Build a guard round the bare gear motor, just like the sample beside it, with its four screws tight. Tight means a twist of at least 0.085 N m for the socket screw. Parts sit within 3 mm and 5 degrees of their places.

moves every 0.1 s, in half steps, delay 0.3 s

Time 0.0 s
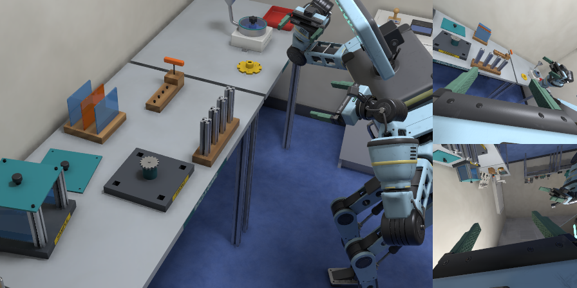C539 R570739699449506414586511450110e592802785 L581742608431529567555461574110e629786524

hold
R500496500 L500496500
R503486500e510480510 L503486500e503486500
R503472500e519464516 L503472500e506472501
R503460500e520454515 L503458500500500503500e507460500
R503450500500500503500e516444513 L503450500e504452502
R502444499e511440512 L502446499e498450504
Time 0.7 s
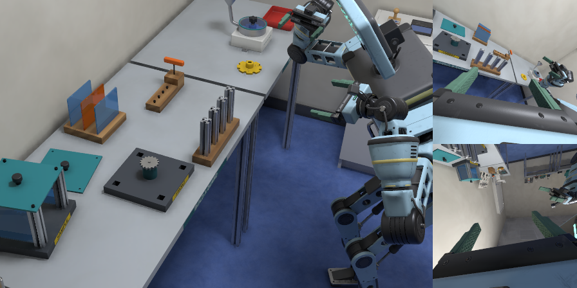C539 R570735699449506414586512450110e594798786 L581739608431529567555461574110e629783524

R503448500e510444507 L502448499e501452504
R501456502e512454504 L501454502e507456503
R501458502e515456504 L501458502e511458502
R503454500e515454504 L503456500e511458502
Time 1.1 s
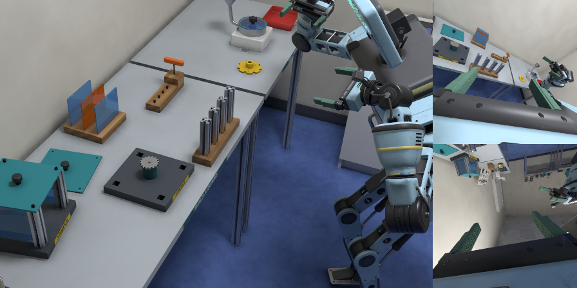C539 R571724699449506414586513450110e597785789 L582727608431528567556462574110e629773524

R503456500e517454503 L502456499501500502500e514458502
R502456499501500502500e517456503 L502456499e516458501
R502458499e518458502 L502458499498500501500e517456503
R503458500e520458501 L503458500e517456503
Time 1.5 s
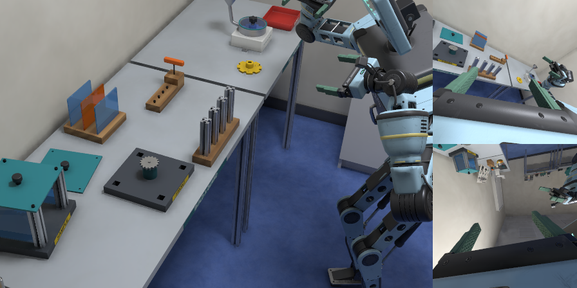C539 R571713699449505414586513450110e600776789 L582717608431527567556462574110e632763525

R501456502e523458501 L501456502e518456505
R500460500e527458500 L500460500e522458507
R497462500e529458499 L499462498e526460506
R494472499499500498500e532464500 L496472498e527466508
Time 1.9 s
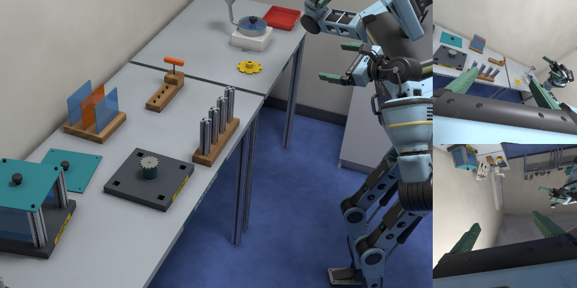C539 R572703700449505414586514450110e604766789 L583707609431528567557463574110e635754526

R492484499500500497500e533474499 L492484499500498497500e527474508
R490498500500500497500e523486501 L487498499501498494500e516488506
R492506499500500497500 L492504499
hold
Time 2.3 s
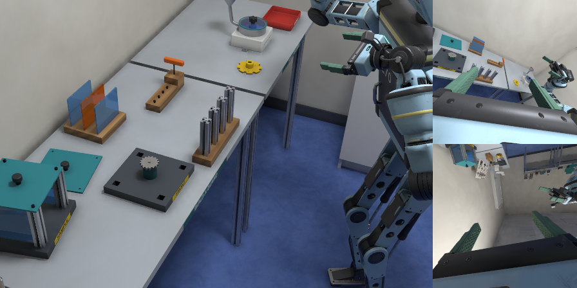C539 R571697699450506414586513451110e610758789 L582701608431528567556462574110e641746527

hold
hold
hold
L501498502
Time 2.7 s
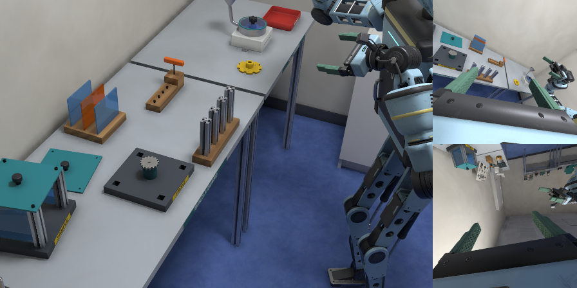C539 R569699699450507414586511451110e612758789 L580703608431529567555461574110e642746528

R503496498497498500500
R509494496495496496500e502498503
R514492492491492494500e503496505
R520488491487490492500e506498505
